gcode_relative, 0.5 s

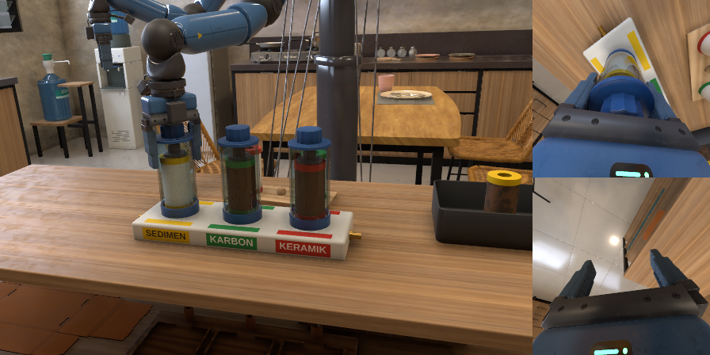R 621 -149 294, 0 0 -100, 0 100 0, 94. L 565 527 157, 0 0 -100, -99 -16 0, 78. Base. Camera 733 1419 409, -35 -88 -32, -92 39 -4

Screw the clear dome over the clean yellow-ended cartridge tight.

T2 G91 G1 X0.2 Y-0.1 Z-0.4 A0.0 B0.0 C-57.9 S68.6
